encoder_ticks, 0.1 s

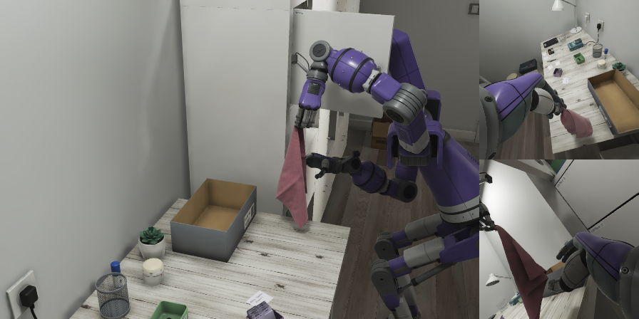R joints 35 -16 -40 118 -164 29 -140, 439 227 156, 17 98 -9, 90 -12 43, 50, tips 15 15 125, 21 79 125, 4 80 125, -13 80 122. L joints 29 135 34 88 105 -111 115, 451 394 399, 23 -12 -97, 14 -98 16, 0, tips 13 -50 123, 23 -50 126, 4 -48 125, -13 -46 122. Torso joints 258. Camera 165 1802 947, 29 -86 -43, -95 -32 -1
2444,1869,1591,3391,179,2374,460,50,15,15,125,21,79,125,4,80,125,-13,80,122,2375,3590,2434,3048,3244,787,3357,0,13,-50,123,23,-50,126,4,-48,125,-13,-46,122,258

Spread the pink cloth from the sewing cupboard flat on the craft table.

2445,1869,1591,3391,179,2375,460,50,15,15,125,21,79,126,4,80,125,-13,80,122,2360,3612,2431,3025,3295,765,3456,0,20,-82,104,18,-27,114,5,-36,119,-12,-47,122,258
